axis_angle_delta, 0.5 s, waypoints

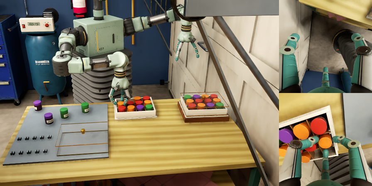R 474 -160 63, 0 0 -100, -98 -20 0, 43, tips 0 -30 147, 26 15 146, -25 15 147. L 490 307 234, 0 0 -100, 22 -98 0, 142, tips 0 82 147, 71 -41 147, -71 -41 147. Base. Camera 1550 -906 769, -69 56 -45, 63 78 0

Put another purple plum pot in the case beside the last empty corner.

right position: -6.0 -7.4 3.1; rotation: -0.26 0.94 -0.22 0.1; gripper: 4.9; thumb: 0.0 -0.3 0.0; index: 0.2 0.1 0.0; middle: -0.3 0.1 0.0
left position: 0.0 0.0 0.0; rotation: 0.98 -0.21 0.07 0.1
base: 0.0 0.0 0.0
